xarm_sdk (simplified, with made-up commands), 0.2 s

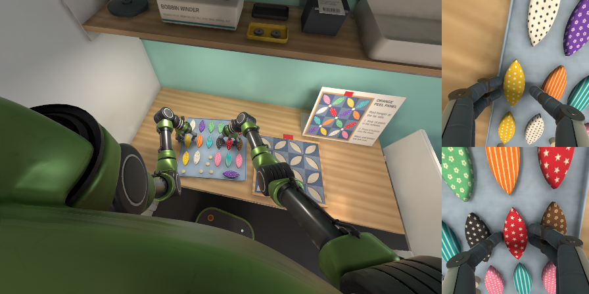R 564 144 21, 0 0 -100, 23 -97 0, 44, tips 0 -32 146, 12 30 146, -12 30 146. L 487 389 35, 0 0 -100, 41 -91 0, 45, tips 0 32 145, 12 -30 147, -12 -30 147. Base. Camera 95 25 882, 43 16 -89, 35 -94 0
right.set_servo_cartesian([563.6, 143.6, 21.3, -179.9, 0.3, 13.6])
right.set_gripper_position(299)
right.move_thumb(0.0, -31.5, 145.6)
right.move_index(11.5, 29.9, 146.5)
right.move_middle(-11.5, 29.9, 146.5)
left.set_servo_cartesian([486.8, 389.0, 35.1, 179.8, 0.2, 24.3])
left.set_gripper_position(300)
left.move_thumb(0.0, 31.6, 145.3)
left.move_index(11.5, -30.1, 146.8)
left.move_middle(-11.5, -30.1, 146.8)
base.move(0.0, 0.0, 0.0)

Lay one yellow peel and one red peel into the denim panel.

right.set_servo_cartesian([562.6, 143.8, 15.5, -179.8, 0.1, 13.6])
right.set_gripper_position(298)
right.move_thumb(0.0, -31.0, 145.0)
right.move_index(11.5, 31.2, 146.5)
right.move_middle(-11.5, 31.2, 146.5)
left.set_servo_cartesian([487.2, 387.6, 31.3, 179.8, 0.0, 24.3])
left.set_gripper_position(304)
left.move_thumb(0.0, 31.6, 145.8)
left.move_index(11.5, -31.0, 146.8)
left.move_middle(-11.5, -31.0, 146.8)
base.move(0.2, 0.2, 0.0)
